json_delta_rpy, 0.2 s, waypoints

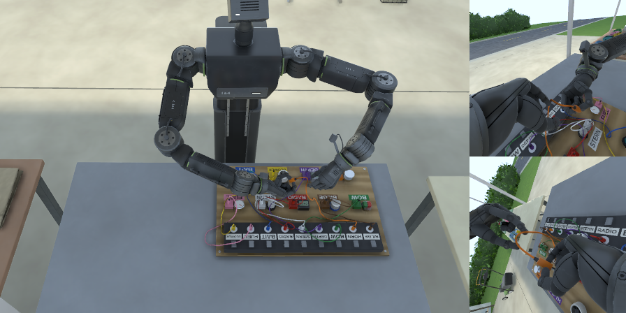R 454 173 234, -64 76 -3, 63 51 -59, 3, tips 14 27 90, 15 48 92, 5 37 56, -8 35 50, -18 34 45. L 489 225 279, -27 -47 -84, -88 48 2, 15, tips 13 -20 105, 13 -58 105, 5 -37 63, -8 -34 56, -18 -33 50. Base. Camera 1261 -97 1436, -61 4 -79, 4 100 3

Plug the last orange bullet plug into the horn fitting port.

{"right": {"rotation": {"roll": 0.1, "pitch": -0.1, "yaw": 0.0}, "grip": 0.00, "thumb": {"thumb_x": -0.3, "thumb_y": 2.9, "thumb_z": -1.0}, "index": {"index_x": 0.1, "index_y": -4.0, "index_z": -1.7}, "middle": {"middle_x": 0.0, "middle_y": 0.1, "middle_z": 0.1}, "ring": {"ring_x": -0.1, "ring_y": -0.1, "ring_z": -0.6}, "little": {"little_x": -0.1, "little_y": 0.0, "little_z": -0.3}}, "left": {"position": {"x": -11.3, "y": -29.1, "z": -0.3}, "rotation": {"roll": -6.8, "pitch": -3.9, "yaw": -10.8}, "thumb": {"thumb_x": 0.2, "thumb_y": 0.4, "thumb_z": 0.0}, "index": {"index_x": -0.8, "index_y": -0.8, "index_z": 0.1}, "middle": {"middle_x": 0.0, "middle_y": 0.1, "middle_z": 0.7}, "ring": {"ring_x": 0.0, "ring_y": 0.0, "ring_z": 0.1}, "little": {"little_x": 0.2, "little_y": 0.0, "little_z": 0.0}}, "base": {"forward": -0.2, "left": -0.1, "turn_left": 0.0}}
